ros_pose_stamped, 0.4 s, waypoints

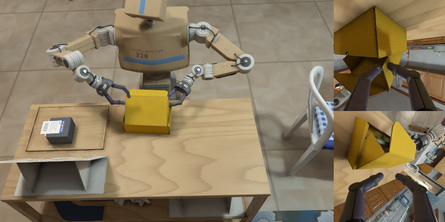R 462 -125 1041, 13 75 -65, -36 65 67, 26, tips 0 -21 146, 0 21 147. L 431 91 946, 77 -60 -20, 61 79 1, 0, tips 0 2 143, 0 -10 147. Base. Camera 1354 118 2163, -59 -3 -81, 0 100 -4
right_pose: {position: {x: 0.4616, y: -0.1246, z: 1.0412}, orientation: {x: -0.142, y: 0.897, z: 0.395, w: 0.135}}
right_gripper: {position: 0.0264}
right_thumb: {thumb_x: 0.0000, thumb_y: -0.0215, thumb_z: 0.1457}
right_index: {index_x: 0.0000, index_y: 0.0215, index_z: 0.1469}
left_pose: {position: {x: 0.4314, y: 0.0911, z: 0.9457}, orientation: {x: 0.254, y: 0.733, z: -0.203, w: 0.598}}
left_gripper: {position: 0.0000}
left_thumb: {thumb_x: 0.0000, thumb_y: 0.0018, thumb_z: 0.1435}
left_index: {index_x: 0.0000, index_y: -0.0103, index_z: 0.1475}
base: {forward: 0.0000, left: 0.0000, turn_left: 0.000}

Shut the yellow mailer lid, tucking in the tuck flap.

right_pose: {position: {x: 0.4714, y: -0.0355, z: 1.0307}, orientation: {x: -0.030, y: 0.942, z: 0.333, w: 0.017}}
right_gripper: {position: 0.0260}
right_thumb: {thumb_x: 0.0000, thumb_y: -0.0212, thumb_z: 0.1457}
right_index: {index_x: 0.0000, index_y: 0.0213, index_z: 0.1465}
left_pose: {position: {x: 0.4316, y: 0.0923, z: 0.9442}, orientation: {x: 0.256, y: 0.733, z: -0.204, w: 0.596}}
left_thumb: {thumb_x: 0.0000, thumb_y: -0.0113, thumb_z: 0.1374}
left_index: {index_x: 0.0000, index_y: 0.0336, index_z: 0.1085}
base: {forward: 0.0000, left: 0.0001, turn_left: 0.000}
